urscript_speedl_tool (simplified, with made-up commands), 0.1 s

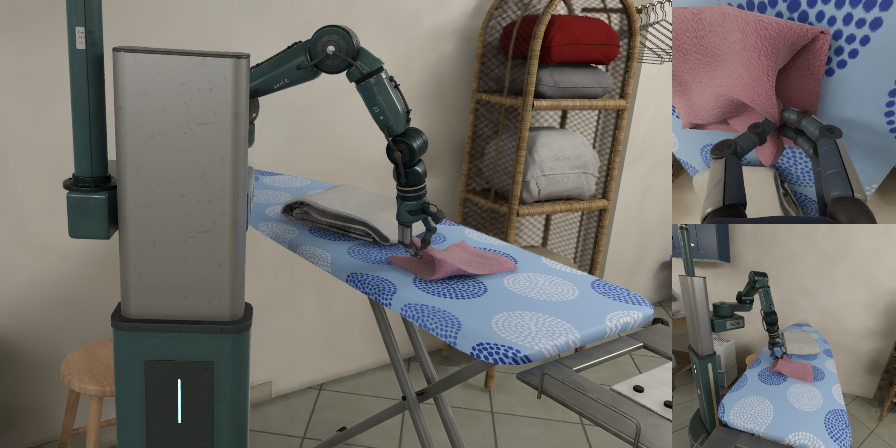R 195 448 1330, 20 97 14, -79 24 -57, 2, tips 0 -15 120, 10 3 121, -10 -1 121. Camera 1385, 2 29 96, 100 -6 0

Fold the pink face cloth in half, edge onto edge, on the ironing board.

speedl(in_tool([0.000, 0.000, 0.000, 0.00, 0.00, 0.00]), a=5)
rq_move(255)
set_thumb([0.000, -0.142, 0.072])
set_index([0.000, 0.163, 0.070])
set_middle([0.000, 0.168, 0.069])
